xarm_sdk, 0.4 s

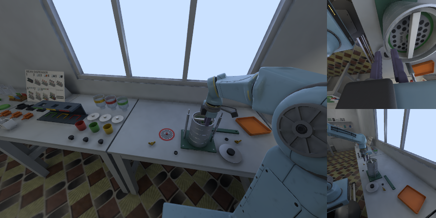R 441 34 222, 0 0 -100, 100 -2 0, 18. Camera 27 195 601, 79 10 -60, 12 -99 0
arm.set_servo_cartesian([440.7, 33.5, 222.4, -179.7, -0.2, 89.1])
arm.set_gripper_position(209)

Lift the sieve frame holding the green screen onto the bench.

arm.set_servo_cartesian([443.5, 34.3, 200.3, -179.8, -0.4, 89.0])
